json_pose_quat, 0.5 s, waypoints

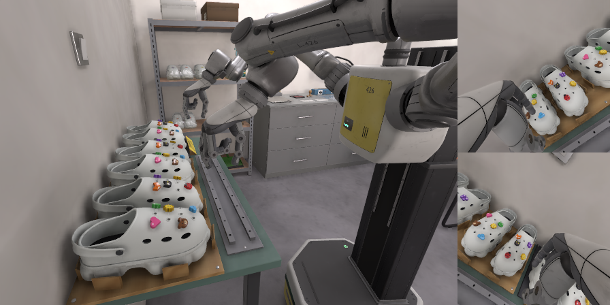R 695 -200 209, 0 0 -100, 97 23 0, 28, tips 13 20 134, 16 81 136, 7 47 81, -11 44 71. L 588 257 209, 0 0 -100, -97 -23 0, 28, tips 14 -20 134, 16 -81 136, 7 -47 81, -11 -43 71. Camera 586 732 430, -3 -92 -39, -100 3 -1
{"right": {"position": [0.695, -0.200, 0.209], "rotation": [0.001, -0.622, -0.783, -0.002], "gripper": 0.028, "thumb": [0.013, 0.020, 0.134], "index": [0.016, 0.081, 0.136], "middle": [0.007, 0.047, 0.081], "ring": [-0.011, 0.044, 0.071]}, "left": {"position": [0.588, 0.257, 0.209], "rotation": [0.001, 0.783, -0.622, 0.001], "gripper": 0.028, "thumb": [0.014, -0.020, 0.134], "index": [0.016, -0.081, 0.136], "middle": [0.007, -0.047, 0.081], "ring": [-0.011, -0.043, 0.071]}}

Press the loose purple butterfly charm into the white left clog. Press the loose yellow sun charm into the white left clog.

{"right": {"position": [0.696, -0.202, 0.208], "index": [0.016, 0.082, 0.136], "ring": [-0.011, 0.044, 0.070]}, "left": {"position": [0.589, 0.256, 0.209], "ring": [-0.011, -0.044, 0.071]}}
